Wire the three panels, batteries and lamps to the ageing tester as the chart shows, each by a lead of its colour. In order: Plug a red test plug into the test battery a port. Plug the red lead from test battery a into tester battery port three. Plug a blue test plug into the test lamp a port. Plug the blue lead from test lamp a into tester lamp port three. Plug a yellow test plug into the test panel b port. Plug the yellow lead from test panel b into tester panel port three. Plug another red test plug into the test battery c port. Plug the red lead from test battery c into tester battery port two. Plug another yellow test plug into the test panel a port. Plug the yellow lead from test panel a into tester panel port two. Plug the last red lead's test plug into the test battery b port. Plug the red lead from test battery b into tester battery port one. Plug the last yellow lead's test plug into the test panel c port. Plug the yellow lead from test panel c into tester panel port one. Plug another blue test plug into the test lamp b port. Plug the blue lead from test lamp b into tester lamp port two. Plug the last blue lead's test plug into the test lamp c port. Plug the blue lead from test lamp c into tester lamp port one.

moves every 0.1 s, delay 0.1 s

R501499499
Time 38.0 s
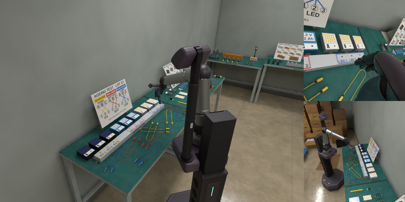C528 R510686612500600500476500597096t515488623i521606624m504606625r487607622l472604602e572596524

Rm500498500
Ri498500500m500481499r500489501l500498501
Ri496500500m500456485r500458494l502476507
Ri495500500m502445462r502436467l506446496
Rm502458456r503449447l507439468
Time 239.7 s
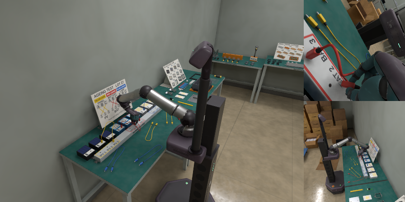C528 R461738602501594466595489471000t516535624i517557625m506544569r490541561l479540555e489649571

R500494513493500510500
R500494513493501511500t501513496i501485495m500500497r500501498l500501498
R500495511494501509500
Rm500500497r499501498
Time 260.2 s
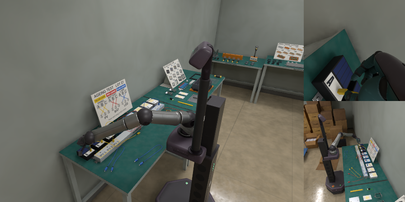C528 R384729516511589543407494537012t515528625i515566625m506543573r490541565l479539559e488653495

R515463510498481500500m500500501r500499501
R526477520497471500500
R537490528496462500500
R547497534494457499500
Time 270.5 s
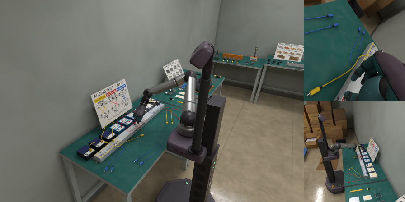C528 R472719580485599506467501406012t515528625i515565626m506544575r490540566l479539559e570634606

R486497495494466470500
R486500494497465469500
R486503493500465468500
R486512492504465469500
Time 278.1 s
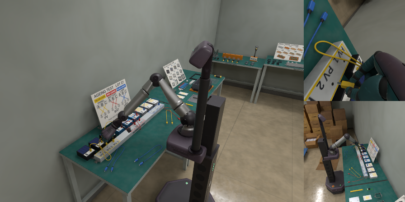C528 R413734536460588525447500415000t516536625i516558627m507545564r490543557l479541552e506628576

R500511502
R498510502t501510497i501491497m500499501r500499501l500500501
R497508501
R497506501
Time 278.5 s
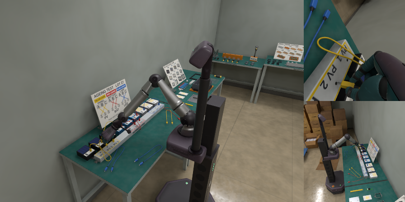C528 R413737536460588525447500415000t516536625i516558627m507545564r490543557l478541552e504630577

R501503500498500500500m500500501
R505501499495500499500
R508499499493500498500
R509499499492500498500t503510497
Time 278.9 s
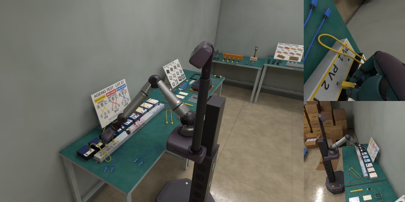C528 R412739536460589524447499415000t515536625i516558627m507544565r490542558l478541553e504632579

R509499499492499498500t504511497i502488497m500500499r500500499
R509499499492499498500t504513496i502487496m500501498r500501499l500500499
R507499499t501512496i503484494r500501498
Rt501514496i503482494
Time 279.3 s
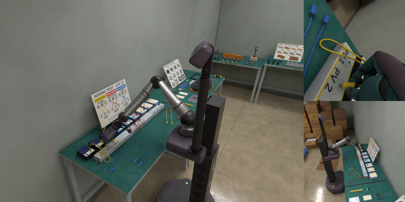C528 R415738536462591516447494415000t515537624i516559627m507544565r490542558l478541553e507637587

Rt501515495i503481493m500500499
Rl500501499
hold
R502500500
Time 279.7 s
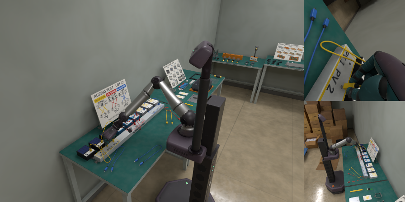C528 R416738535463592513448491415000t514536625i516558627m507545563r490543556l478541551e508638589

Rt504524491i505474489l501500501
Rt505532485i507466483
R502500500t505533484i507466482l501500500
Ri507466482
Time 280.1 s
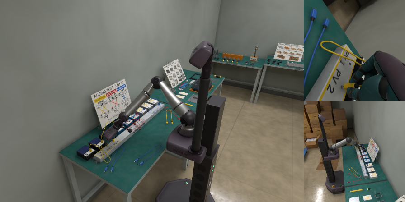C528 R416738535463592513448491415000t513537625i516557626m507545563r490543556l478542551e508639589

R502501500
R502503500
R502505501
R502507502
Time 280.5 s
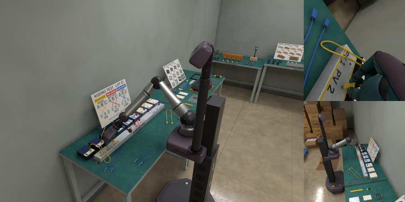C528 R416739535463592513448491415000t513537624i516557626m507545563r490543556l478542551e508639589

R502508502
R502510503
R502510503
R502511503
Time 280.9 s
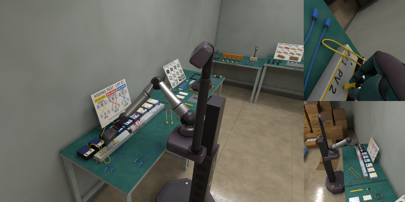C528 R416740535463592512448491415000t511538624i516557627m507545563r490543556l478542551e507640589

hold
R502507503
hold
hold
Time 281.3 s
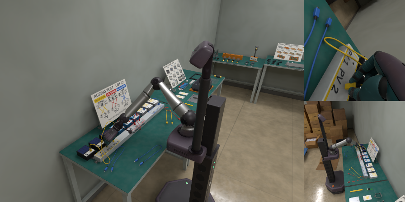C528 R416741535463592512448490415000t510538624i516557627m507545563r490543556l478542551e507641590

R501502501
R500498499
R500496499
R500496499t508531485
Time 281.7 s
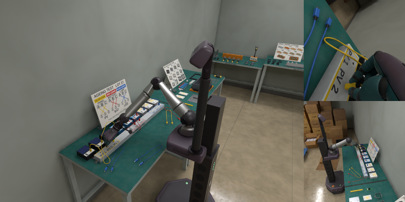C528 R416741535463592512448491415000t510538624i516557626m507545563r490543556l478542551e507640589

Rt507523490i505475488m500500502r500499502l500499501
R501498500t505505497i501494496m500497505r500496504l500499503
R501498500t504492500i499508499m499499509r500498508l501497506
Rt504491500i499510499r500499508l501498507
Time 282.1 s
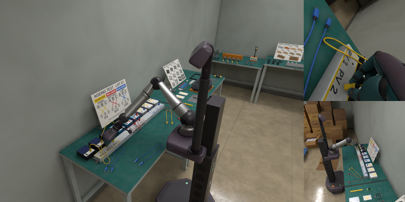C528 R416741535464592513448491415000t511536624i516557626m507544565r490541558l478541552e507640589

Rt504491501i499510500m500501505r500500506
R502498500t501495500i499505500l500500502
R505496498t500499500i500501500m500500502r500500501l500500501
R509492495
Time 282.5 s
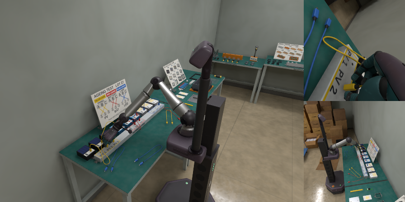C528 R416740535464592513448491415014t516527624i515567625m506544573r490540566l479539559e507639589

R514484491t500501500
R518475488
R518461488
R517449490
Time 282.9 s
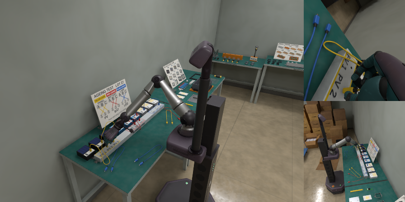C528 R419736533463592513448491415013t515527624i515567625m506544574r490540566l479539559e509634587

R514439491
R513438493
R511447493
R508460495
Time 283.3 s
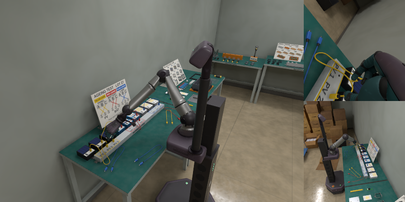C528 R424718530463592513448491415013t515527624i515567625m506544574r490540566l479539559e520622583

R505476497
hold
hold
hold
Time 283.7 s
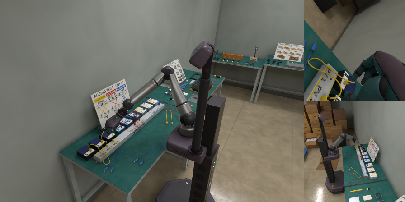C528 R426708529464592513448491415013t515527624i515567625m506544574r490540566l479539559e525617581

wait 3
R502499500
hold
hold
B500496500
B500484500
R502499502 B500468500
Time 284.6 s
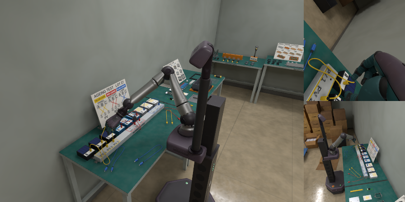C528 R426708529464592513448491415013t515527624i515567625m506544574r490540566l479539559e526617582

B500454501
B500447501
B500448501
B500456500
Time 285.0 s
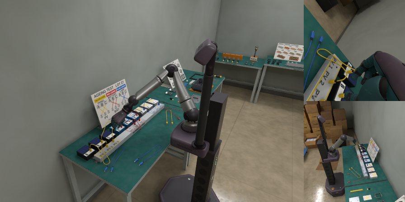C528 R436708544464592513448491415013t515527624i515567625m506544574r490540566l479539559e535617597

B500469500
B500486500
hold
hold
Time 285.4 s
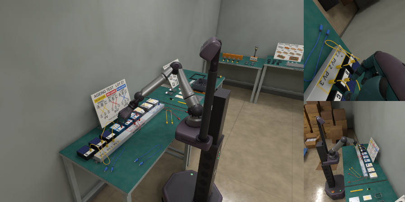C528 R444708556463592512448491415013t515527624i515567625m506544574r490540566l479539559e542617608

hold
hold
hold
hold
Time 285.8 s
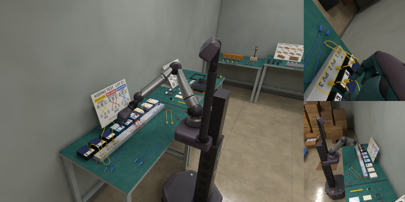C528 R443708555464592513448491415013t515527624i515567625m506544574r490540566l479539559e542617608

hold
R506499504500501497500
R512499509499503494500
R524498520499505489500
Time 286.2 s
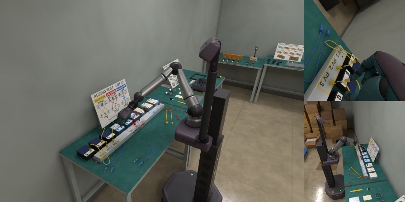C528 R444708555465593513447492415013t515527624i515567625m506544574r490540566l479539559e542617608

R535498529498507485500
R547498539498509483500
R555499545498509482500
R560499549498510483500
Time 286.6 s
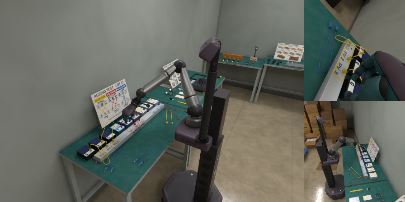C528 R455708566481597514440500420013t515527624i515567625m506544574r490540566l479539559e549614609

R562499551497510484500
R563500552497510485500
R563500552497510487500
R563500551496510488500
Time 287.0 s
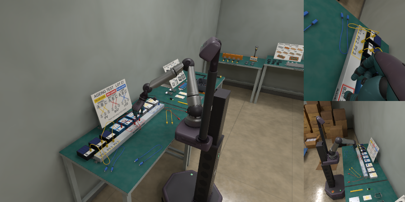C528 R475708583500599513432510427013t515527624i515567625m506544574r490540566l479539559e565611610

R564500551496511490500
R564500551495511491500
R565500552494511492500
R565500552492510493500
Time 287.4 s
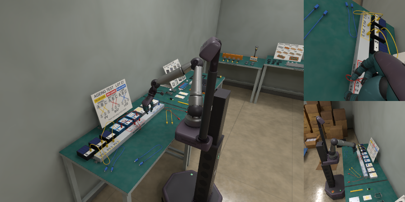C528 R492708599511599509426514434013t515527624i515567625m506544574r490540566l479539559e581610610

R565500553490510494500
R565500553489510495500
R565500554487510495500
R565501554486510496500
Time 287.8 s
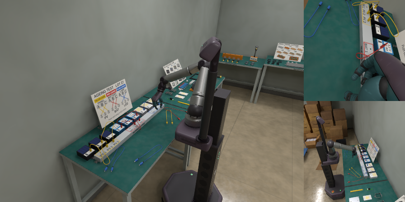C528 R515708619520598495419514443013t515527624i515567625m506544574r490540566l479539559e595612610

R565503554484509496500
R565511555483509496500
R565521555482509496500e524542531
R564536554481509496500e521553538
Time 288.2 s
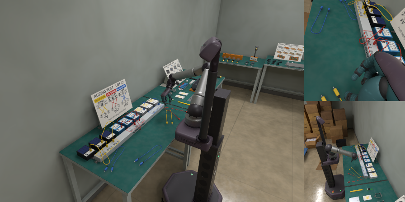C528 R535709637523594476414508450013t515527624i515567625m506544574r490540566l479539559e606620615

R562549551480508496500
R553558544480507497500
R542562535482506497500
R527560522487505497500
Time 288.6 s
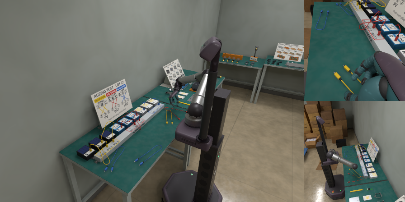C528 R553724654523585453410501457013t515527624i515566625m506544574r490540566l479539559e611638628

R515556511
R506543504497501499500
R502530501
R500516500
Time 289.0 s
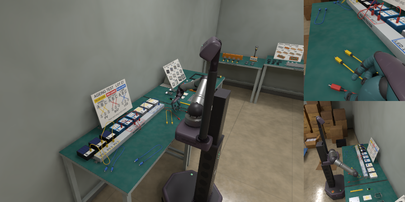C528 R558740658523580445408500461013t515527624i515566625m506544574r490540566l479539559e610655636

R500508499
hold
hold
hold
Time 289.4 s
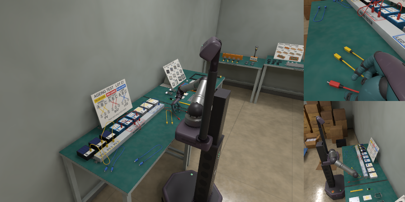C528 R559744659523580445408499461013t515527624i515566625m506544574r490540566l479539559e609658638

hold
hold
R499499498
hold
R499499498
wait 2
R501506490
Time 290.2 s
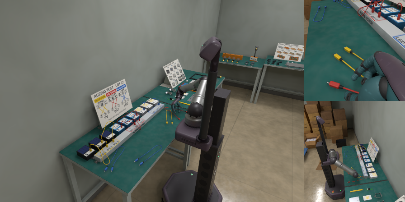C528 R558744658523580445408499461013t515527624i515566625m506544574r490540566l479539559e609657638

R502512481500501499500
R504517475500502499500
R504518474
R504517478e513504494
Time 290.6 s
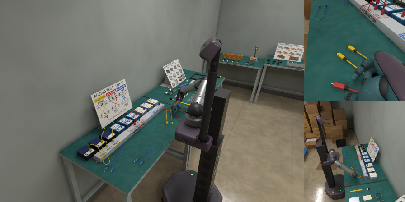C528 R559747654524580444408500461013t515527624i515566625m506544574r490540566l479539559e611657637

R504516483
R503514489
R502511494t500504500i500497500
R500508496
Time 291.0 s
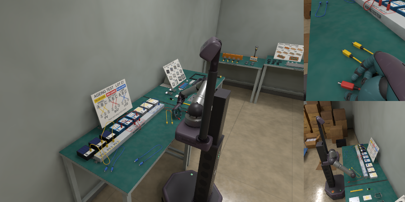C528 R561753648523580444407500462013t515527624i515566625m506544574r490540566l479539559e614659636

R500505498i500497500
Rt499504500i500496500
R501505498t498504500
Rt498505500
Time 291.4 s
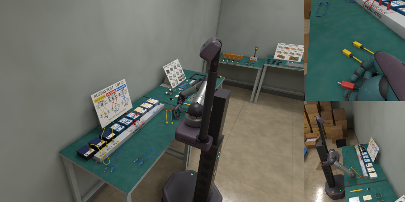C528 R560754648523580444407500462009t517530625i516564625m506544574r490540566l479539559e615659636

Rt498506500i500496500
Ri500495500
Rt498507499
R502501498t497507499i500494500
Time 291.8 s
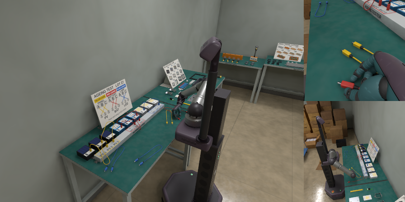C528 R560754648522580444407499462004t518534625i516563626m506544574r490540566l479539559e615660636

R503497498i500493499
R503491498t498501499i500497499
R501484498t500506498i501491497m500500499r500500499l500500499
R500477499t502513495i502487495m500500497r500500497l500500497
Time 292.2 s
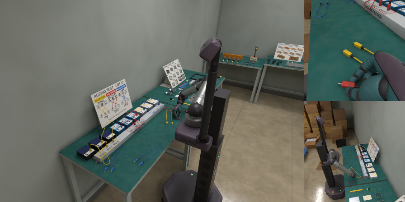C528 R561752648523580444407500462001t515536625i516560626m506544574r490540566l479539559e615659635

R499475499t502510497i501491497l501500497
R500481499t502508497i501493498m500500497r500500497
Rm500500497r500500497l501501498
R500496499t501508498m500500497r500500497l500500498
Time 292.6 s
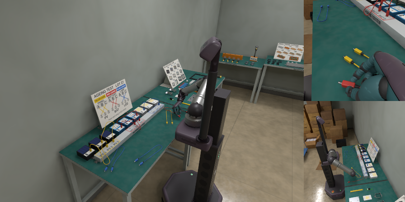C528 R561745648523580444407500462000t516537624i516560626m506544571r490540563l479539556e615654633

Rt500507498m500500497r500500497l500500498
Rm500500497r500500497l500500498
hold
R499495498501501500500m500500497r500501498l500501499
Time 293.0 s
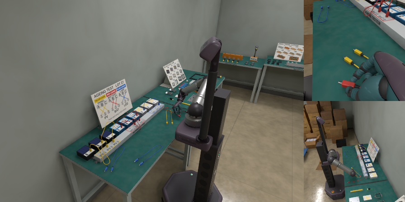C528 R561745648523580444407500462000t516537624i516560626m506544568r490540560l479539554e615653633

R498487498502501500500
R491472497506504500500
R480456494513507500500r499502499l500501499
R464445490520511500500
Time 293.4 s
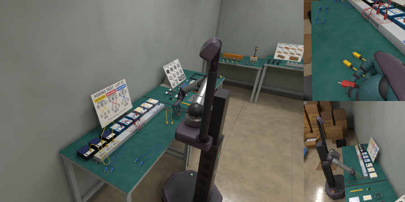C528 R559740647522582447407501465000t516537624i516560626m506544565r491541558l479540553e616650632

R448443486524513499500e493431455
R436452484526514497500t501508498e481435458
R429468483525515496500t501509497i501491497m500500499
R424483483524515495500t501511497i501490497r500501499
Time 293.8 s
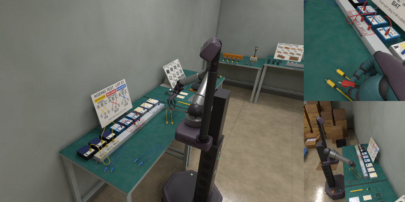C528 R545725644516592465403509477000t516537624i516560626m506544565r490542557l478541552e614629619

R422493483522515494500t501512496i502488496m500501498l500501499
R421497483520514494500t501514495i502487495
R422499484518514495500t502515494i503485494r500500499
R422499485516514496500i503484494
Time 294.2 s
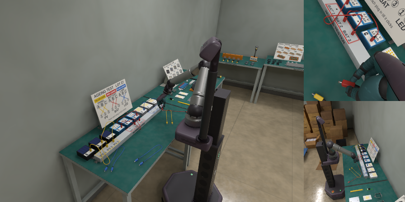C528 R521721639518597486402518497000t516538624i516560626m506545563r490543557l478542551e597613611

R424499486514513497500
R424498486514513499500e427488483
R424498486514513501500e430494482
R424499486515514502500e431498478
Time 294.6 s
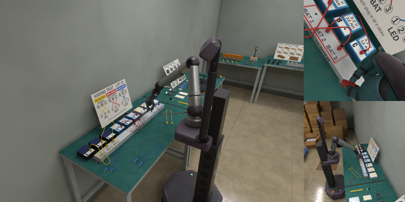C528 R496721633522598499403521515000t517538624i516559625m506545563r490543556l478542551e573606604

R426499486516513503500e430500472
R429499486518513502500e430504468
R429499486521513501500e430510467
R430501487524514500500e427517464
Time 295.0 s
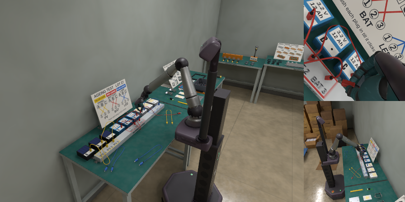C528 R473721628520597512407515532000t517538624i516559625m506545563r490543556l478542551e551606596

R437507488525514499500e426523462
R449515490524513499500e431529464
R466526494519509499500e443530474
R481533497512505499500
